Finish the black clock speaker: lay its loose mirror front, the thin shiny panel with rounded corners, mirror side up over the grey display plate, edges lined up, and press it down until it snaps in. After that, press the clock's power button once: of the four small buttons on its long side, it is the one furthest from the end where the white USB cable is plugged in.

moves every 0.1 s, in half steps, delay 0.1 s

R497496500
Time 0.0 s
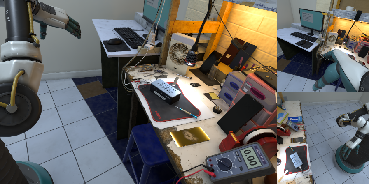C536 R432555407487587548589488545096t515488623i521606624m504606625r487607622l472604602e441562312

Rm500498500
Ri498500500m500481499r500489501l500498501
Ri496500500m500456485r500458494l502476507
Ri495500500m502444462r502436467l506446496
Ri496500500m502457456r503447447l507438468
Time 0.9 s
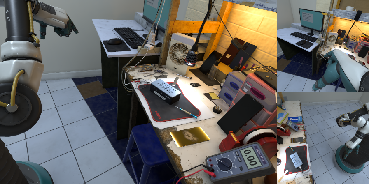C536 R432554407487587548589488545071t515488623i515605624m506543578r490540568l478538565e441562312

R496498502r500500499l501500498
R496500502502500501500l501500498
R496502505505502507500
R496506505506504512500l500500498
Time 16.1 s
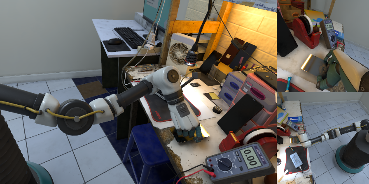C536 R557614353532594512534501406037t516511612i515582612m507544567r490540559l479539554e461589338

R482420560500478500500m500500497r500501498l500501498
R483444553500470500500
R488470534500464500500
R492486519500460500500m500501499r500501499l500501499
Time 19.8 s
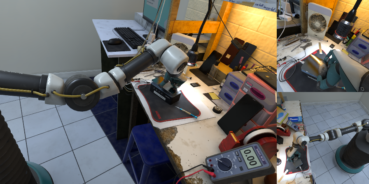C536 R542603411477594526576501565037t516511613i515582612m507545563r489543555l478542550e463577350

hold
hold
R497494497
hold
hold
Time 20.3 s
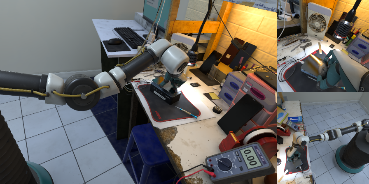C536 R542603410477594526576501565037t516511613i515582612m507545563r489543555l478542550e463576351

R496504499500496500500
R496512499500494500500
R494514501
R494510498
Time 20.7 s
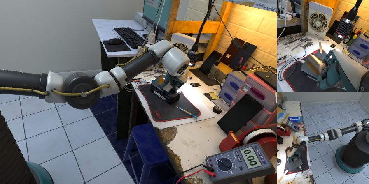C536 R542605411476594525575501567037t516511613i515582612m507545563r489543555l478542550e463575351

R494504498
R497502497
R496500499
hold
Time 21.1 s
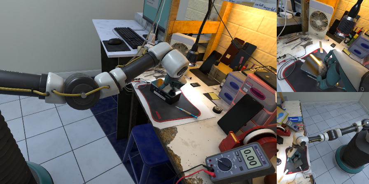C536 R542606410476594525575501567038t517511613i515582612m507545563r489543555l478542550e463576351

hold
R496502499500498500500
R496504499501496498500
R494510501
R494516501500498500500
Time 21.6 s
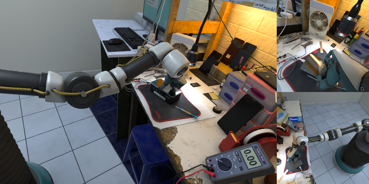C536 R542607410476594525574501568038t517511613i515582612m507545563r489543555l478542550e463575352

R493522502
R493528502
R492530501
hold
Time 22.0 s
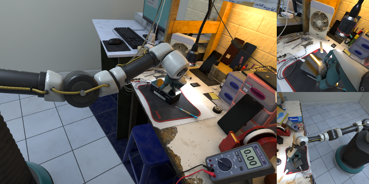C536 R542607411477594525573500568038t518510612i515582611m507545563r489543555l478542550e463575352

R494516501
R494504501
R496498499
R496496499
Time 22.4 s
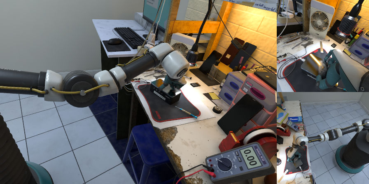C536 R542607410476594525573501568038t518511612i515582611m507545563r489543555l478542550e463575352

hold
hold
R496492499t499513498i502488498
R496488499t500505500i501496500
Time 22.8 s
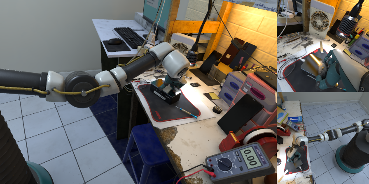C536 R542607411476594525573501568038t518510612i515582611m507545563r489543555l478542550e463575352

R497484497500500497500t500499502i500501502
R495482496495502493500t501497505i500503505
R495486493489504488500t501494508i499506508
R495494493486506486500t500489510i500512512m500499505r500498504l501498504
